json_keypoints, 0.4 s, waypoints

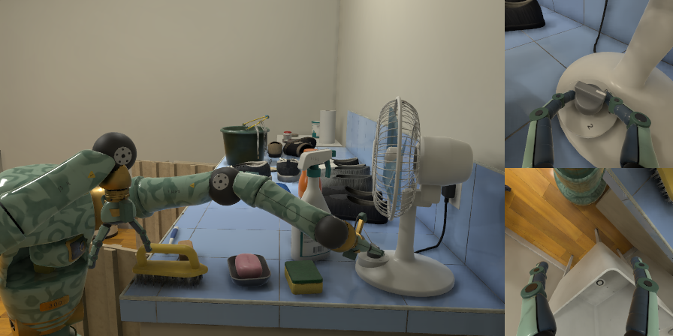R 354 47 144, 0 0 -100, 0 100 0, 83, tips 0 -50 96, 0 49 97. L 503 577 50, 3 88 -47, 100 -4 0, 27, tips 0 20 97, 0 -18 96. Camera 976 -207 428, -74 65 -21, 66 75 0
{"right": {"points": [354.5, 47.8, 264.3, 354.5, -4.1, 144.4, 354.3, 99.1, 144.1], "thumb": [0.0, -49.5, 96.4], "index": [0.0, 49.0, 96.9]}, "left": {"points": [498.9, 471.4, 106.1, 526.4, 576.4, 49.7, 479.4, 578.2, 49.7], "thumb": [0.0, 19.6, 96.6], "index": [0.0, -18.3, 96.5]}}

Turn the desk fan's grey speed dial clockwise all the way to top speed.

{"right": {"points": [355.2, 47.8, 264.0, 355.1, -4.1, 144.1, 355.0, 99.1, 143.9]}, "left": {"points": [480.7, 474.0, 107.0, 516.2, 575.0, 50.8, 487.6, 580.8, 50.8], "thumb": [0.0, -5.7, 85.0], "index": [0.0, 12.7, 78.5]}}
